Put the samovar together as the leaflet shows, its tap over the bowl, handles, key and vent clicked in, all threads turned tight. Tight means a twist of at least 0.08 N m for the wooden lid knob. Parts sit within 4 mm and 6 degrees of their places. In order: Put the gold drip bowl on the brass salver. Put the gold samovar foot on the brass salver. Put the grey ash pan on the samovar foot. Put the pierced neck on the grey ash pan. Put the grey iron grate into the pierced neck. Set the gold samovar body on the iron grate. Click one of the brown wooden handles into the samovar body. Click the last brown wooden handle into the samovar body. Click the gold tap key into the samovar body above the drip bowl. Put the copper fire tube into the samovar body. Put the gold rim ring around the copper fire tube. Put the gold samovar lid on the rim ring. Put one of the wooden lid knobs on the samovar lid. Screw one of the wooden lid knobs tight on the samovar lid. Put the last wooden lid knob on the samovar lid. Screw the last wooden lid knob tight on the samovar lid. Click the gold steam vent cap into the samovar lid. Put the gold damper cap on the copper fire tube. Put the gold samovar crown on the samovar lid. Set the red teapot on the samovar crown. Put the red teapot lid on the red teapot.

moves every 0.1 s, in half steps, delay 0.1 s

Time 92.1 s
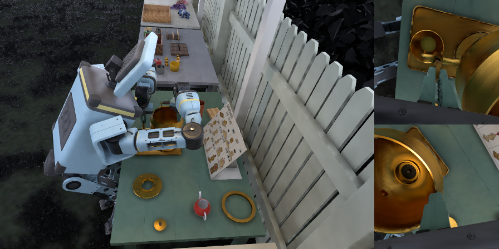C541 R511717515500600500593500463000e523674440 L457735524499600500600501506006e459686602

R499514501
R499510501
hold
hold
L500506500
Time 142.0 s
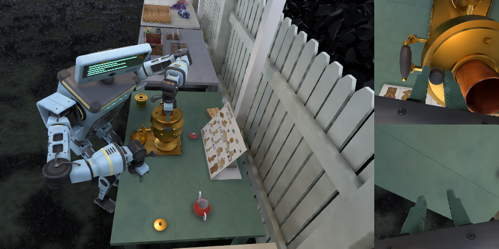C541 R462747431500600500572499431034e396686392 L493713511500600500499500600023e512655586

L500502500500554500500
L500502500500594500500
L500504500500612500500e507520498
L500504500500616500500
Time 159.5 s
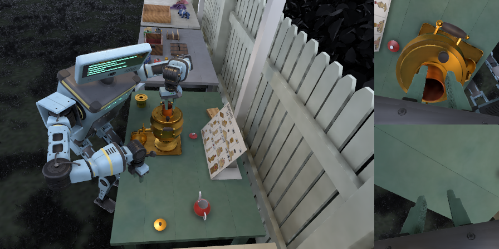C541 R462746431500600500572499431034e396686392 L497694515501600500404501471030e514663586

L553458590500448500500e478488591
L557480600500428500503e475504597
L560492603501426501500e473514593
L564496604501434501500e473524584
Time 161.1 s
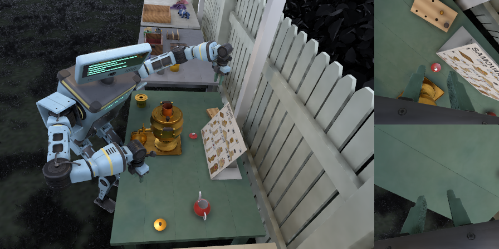C541 R462747431500600500572499431034e396686392 L572690578499600500561501421036e507662612

L561608511503482497500
L546616507
L533622503
L524624501
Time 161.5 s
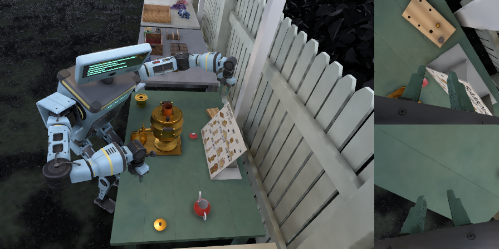C541 R462747431500600500572499431034e396686392 L584713581499600501570501429036e512670606

L518624501
L513624501e507550496
L508620500e504544493
L504616501e503546491
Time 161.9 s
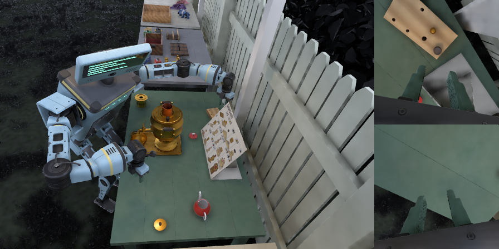C541 R462747431500600500572500431034e396686392 L587741581499600501570501428036e514682605

L503592500
L500568500
L499536499
L500512500
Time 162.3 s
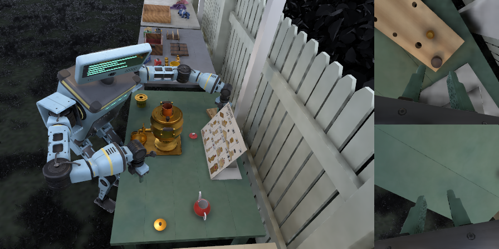C541 R462747431500600500572500431034e396686392 L588758581500600501570501428036e515690602

hold
hold
L500522500
L500542500
L500548497
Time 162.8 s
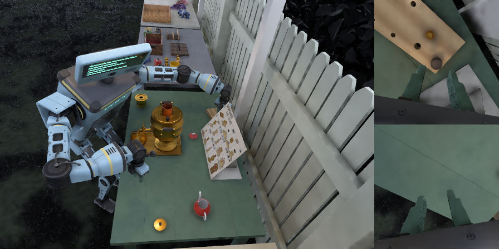C541 R462747431500600500572499431034e396686392 L588762581500600501570501428036e515692602

L501542499
L500536500
L500526500
L500514500499500499500
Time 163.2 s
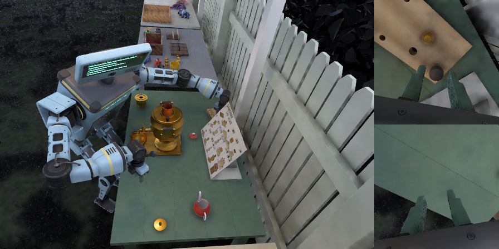C541 R462747431500600500572499431034e396686392 L588771581500600501570501428036e515697599

hold
hold
hold
L500500500500500500464
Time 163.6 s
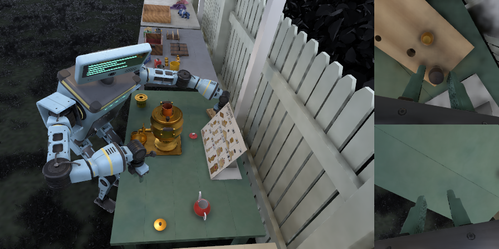C541 R462747431500600500572499431034e396686392 L588773581500600500570500428036e515698599

hold
hold
hold
L496482502500494500500
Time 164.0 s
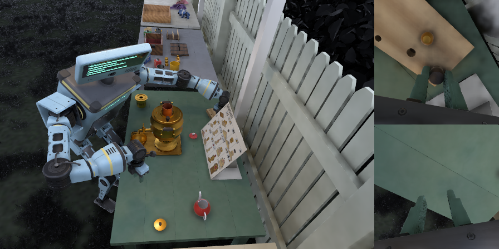C541 R462747431500600500572499431034e396686392 L588773581500600500570500428023e515698599

L489452500500484500500
L473434502500476500500e489454558
L453432503500472500500e474450577
L438434505499468501500e466456583
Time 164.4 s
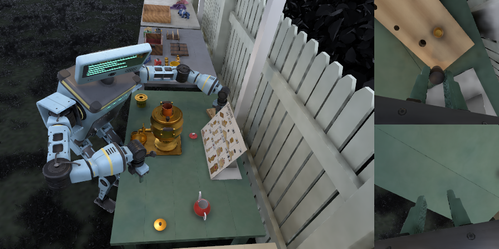C541 R462747431500600500572500431034e396686392 L583763581501600501579500438023e513692606

L435442505499450501500
L435454505500426503500
L427454505500416503500
L415452506499416501500
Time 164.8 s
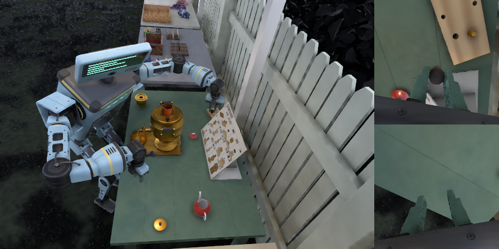C541 R462747431500600500572500431034e396686392 L569750582501600501598499478023e506685623

L405446505499418501500
L394442502500420503500
L391438494500420503500
L390436482499418501500
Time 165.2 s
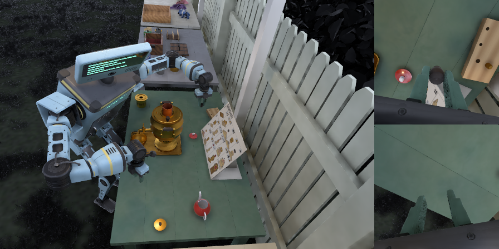C541 R462747431500600500572500431034e396686392 L551740583501600501595499531023e495684637

L397436472500420503500
L404438462500422503500
L414442452500424503500
L419442443499426501500
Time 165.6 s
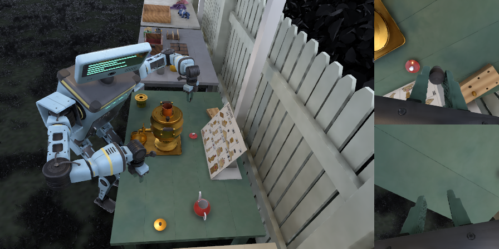C541 R462747431500600500572500431034e396686392 L526724576501600501554499584023e489683643

Re499500499 L423442436499426501500e527470471
L428444430500426503500e537460461
L434448430500426503500
L443458435499420501500
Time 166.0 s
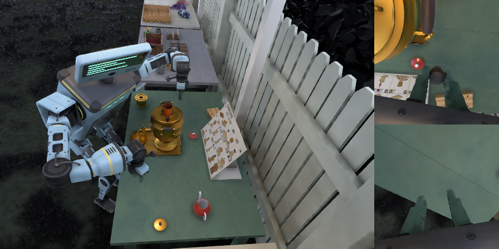C541 R462747431500600500572500431034e396686392 L511714564501600501508499600023e494677637

L450464442499416501500
L447468442499426501500e528458450
L441474437499438501500e526450440
L452496446499454501500
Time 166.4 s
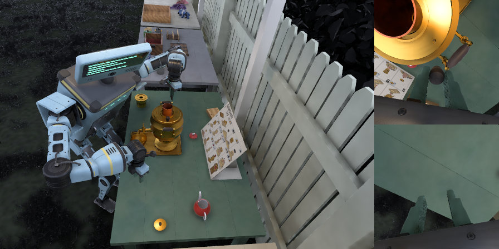C541 R462747431500600500572500431034e396686392 L498705550500600501446499584023e502668626

L469518466499468501500
L487520485499482501500
L496508496
hold
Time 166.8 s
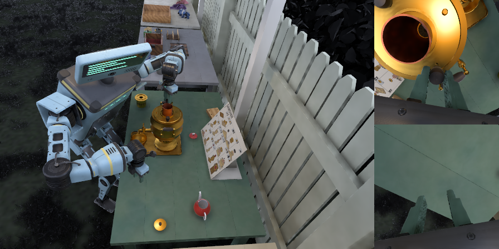C541 R462747431500600500572500431034e396686392 L492707543499600501430499572023e505664618

hold
L501514499
L501530499
L500530500
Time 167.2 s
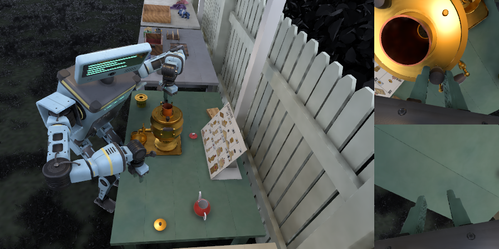C541 R462747431500600500572499431034e396686392 L492708543499600500430499572023e505664618

L500522500
L500512500
hold
hold
L500502500500546500500
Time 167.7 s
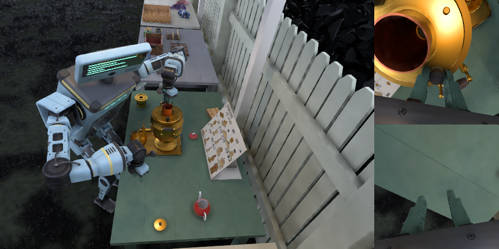C541 R462747431500600500572499431034e396686392 L492713543499600500430499572023e506667619

L500502500500592500500e501504499
L500502500500608500500
L500504500500610500500
L500504500500612500500
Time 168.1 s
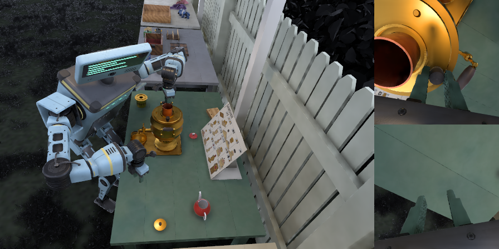C541 R462747431500600500572500431034e396686392 L492713543499600501477499597023e506668618

L500504500500610500500e503508497
L500504500500610500500
L500504500500612500500
L500504500500612500500e503508497
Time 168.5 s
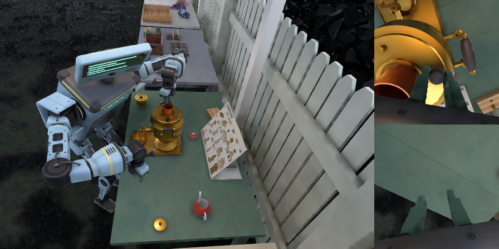C541 R462747431500600500572499431034e396686392 L492713543500600501556500583023e507670618

L500504500500610500500
L500504500500610500500
L500504500501612499500
L500504500501610499500e503506497
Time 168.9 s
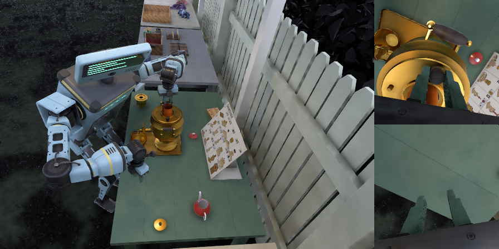C541 R462747431500600500572499431034e396686392 L492713543500600501599500513023e508672617

L500504500500610500500
L500504500500610500500
L500504500500610500500
L500504500500612500500e501508496
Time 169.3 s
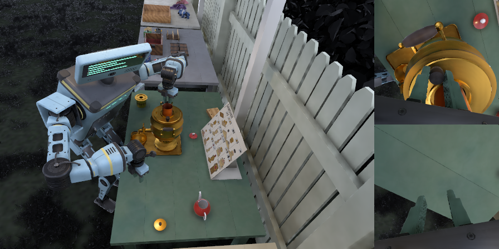C541 R462747431500600500572499431034e396686392 L492713543500600500577500436023e508674617

L500504500500610500500
L500504500500610500500
L500504500500610500500
L501504501500612500500e500508497
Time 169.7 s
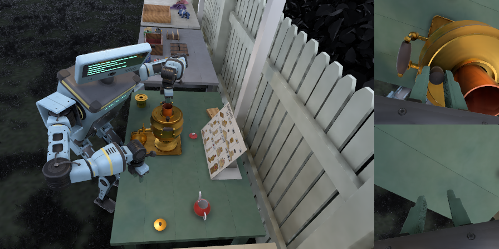C541 R462747431500600500572499431034e396686392 L492713543500600500505500400023e509677616

L501504501500612500500
L501504501500610500500
L501504501501606499500e503508497
L501504501500590500500
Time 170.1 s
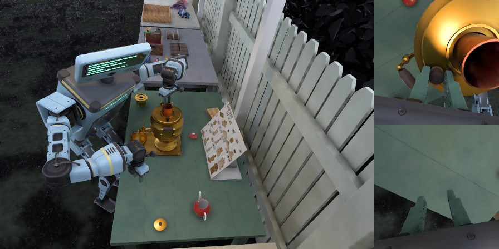C541 R462747431500600500572499431034e396686392 L492713543500600500429500429023e509679616

L501504501500568500500
L501504501500544500500
L501504501500522500500
L501504501500510500500
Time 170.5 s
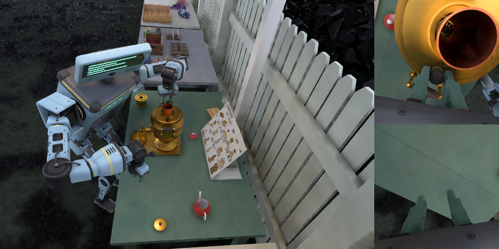C541 R462747431500600500572499431034e396686392 L492713543500600500403500475023e510680615

hold
hold
L500500500
hold
hold
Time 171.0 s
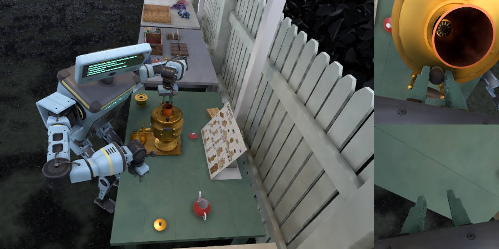C541 R462747431500600500572499431034e396686392 L492713543500600500402500479023e510680615

hold
L501500501500500500510
L501500501500500500507
L500500500
hold
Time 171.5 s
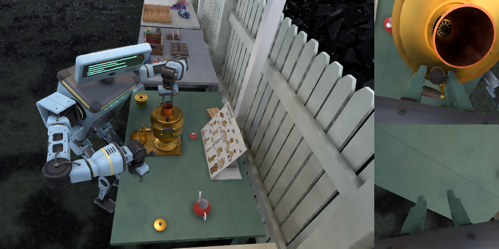C541 R462747431500600500572499431034e396686392 L492713543500600500402500479033e510680615

L500500500500498500500
L500500500500462500500
L500500500501420501500
L499500499501398501500e500486500
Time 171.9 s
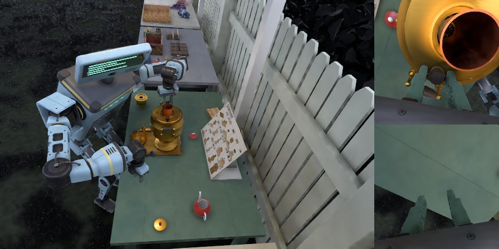C541 R462747431500600500572499431034e396686392 L492713543500600500409500460030e510680615

L499500499501392499500
L500498500501392499500
L500500500500392500500
L500500500500392500500e496486504
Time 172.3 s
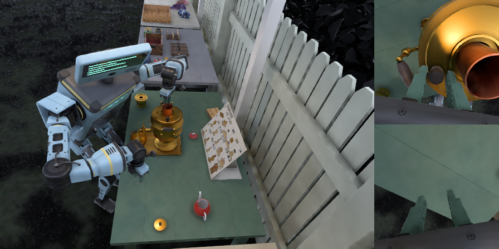C541 R462747431500600500572499431034e396686392 L492713543500600501467501406030e509678615

L500500500500392500500
L500500500500392500500
L500500500500392500500
L500500500500392500500e496488504
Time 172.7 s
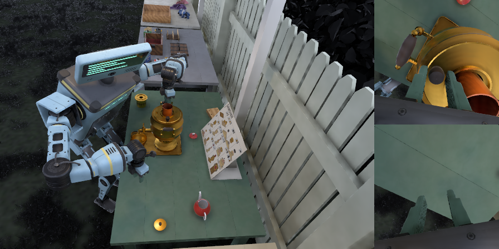C541 R462747431500600500572499431034e396686392 L492713543500600501546501411030e509676616

L500500500500392500500
L500500500500392500500
L500500500500392500500e496488504
L500500500500392500500
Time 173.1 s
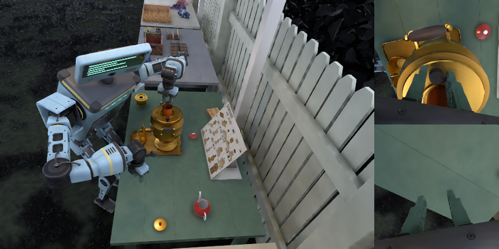C541 R462747431500600500572499431034e396686392 L492713543500600501597501474030e508674617

L500500500500394500500
L500500500500392500500e496488504
L500500500500392500500
L499498499500394500500
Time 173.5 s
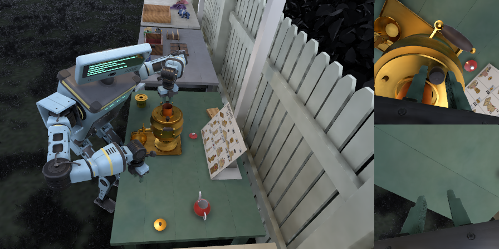C541 R462747431500600500572499431034e396686392 L492713543500600501585500553030e507671618

L499500499500394500500
L500500500500408500500e496488504
L500500500500428500500
L500500500500454500500
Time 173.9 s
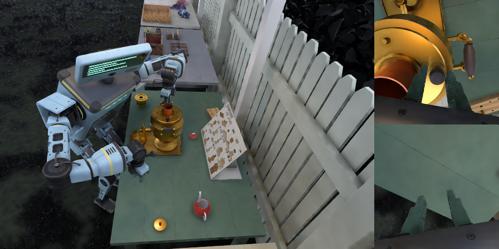C541 R462747431500600500572499431034e396686392 L492713543500600501528499596030e507669618

L500500500500476500470
L500500500500490500500
L500500500
hold
